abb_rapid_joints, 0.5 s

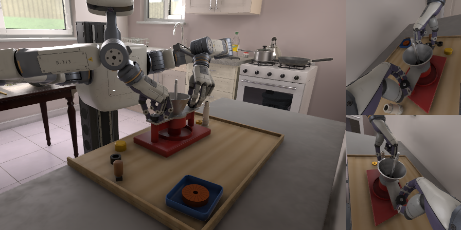R joints 107 57 -93 114 109 -58 12, 474 -126 956, -18 16 -97, 67 75 0, 23, tips 15 27 124, 23 65 125, 6 64 124, -10 43 56, -22 42 51. L joints 109 51 -93 124 88 -58 52, 455 68 956, -12 -21 -97, -86 51 0, 21, tips 23 -30 124, 23 -67 124, 4 -65 124, -10 -41 57, -21 -41 52. Torso joints 543. Base. Camera 1004 -589 1210, -66 67 -34, 70 71 3
T_ROB_R: MoveAbsJ [107.0,57.4,-93.1,114.1,109.4,-57.7,12.0], vmax, fine, tool0;
T_ROB_R: g_MoveTo 22.9;
T_ROB_R: Set_thumb [14.8,26.7,123.8];
T_ROB_R: Set_index [23.2,65.2,124.7];
T_ROB_R: Set_middle [6.0,63.9,124.1];
T_ROB_R: Set_ring [-10.5,43.2,55.6];
T_ROB_R: Set_little [-21.9,41.7,50.9];
T_ROB_L: MoveAbsJ [108.9,50.8,-92.6,124.3,87.9,-58.1,52.4], vmax, fine, tool0;
T_ROB_L: g_MoveTo 20.6;
T_ROB_L: Set_thumb [23.2,-30.4,124.0];
T_ROB_L: Set_index [23.5,-66.9,124.5];
T_ROB_L: Set_middle [4.3,-65.1,124.3];
T_ROB_L: Set_ring [-10.1,-40.6,57.1];
T_ROB_L: Set_little [-21.4,-40.8,51.9];
Set_torso [543.2];
Set_base [0.0,0.0,0.0];

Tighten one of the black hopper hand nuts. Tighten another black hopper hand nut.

T_ROB_R: MoveAbsJ [107.1,57.4,-93.0,114.1,109.5,-57.7,12.2], vmax, fine, tool0;
T_ROB_R: g_MoveTo 32.6;
T_ROB_R: Set_thumb [14.7,19.6,123.7];
T_ROB_R: Set_index [23.4,72.3,124.8];
T_ROB_R: Set_middle [5.8,71.0,124.3];
T_ROB_R: Set_ring [-10.6,42.8,55.8];
T_ROB_R: Set_little [-21.5,41.6,50.9];
T_ROB_L: MoveAbsJ [108.8,50.8,-92.3,123.7,89.2,-58.2,51.2], vmax, fine, tool0;
T_ROB_L: g_MoveTo 31.1;
T_ROB_L: Set_thumb [22.3,-21.9,124.3];
T_ROB_L: Set_index [24.1,-74.3,124.8];
T_ROB_L: Set_middle [3.7,-72.2,124.8];
T_ROB_L: Set_ring [-9.9,-40.3,57.8];
T_ROB_L: Set_little [-21.7,-40.6,53.2];
